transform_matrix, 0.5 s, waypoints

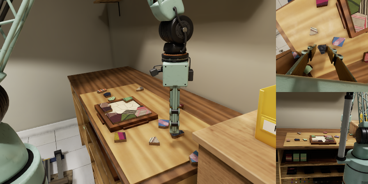R 608 -9 866, -1 2 -100, 54 84 1, 55. Base. Camera 236 -559 1230, 37 87 -33, 91 -41 -7
matrix: -0.844 0.536 -0.014 0.608 0.535 0.845 0.016 -0.009 0.020 0.006 -1.000 0.866; gripper: 0.055
base: 0.000 0.000 0.000

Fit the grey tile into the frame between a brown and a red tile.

matrix: -0.845 0.535 -0.002 0.613 0.535 0.845 -0.004 -0.015 -0.001 -0.004 -1.000 0.860
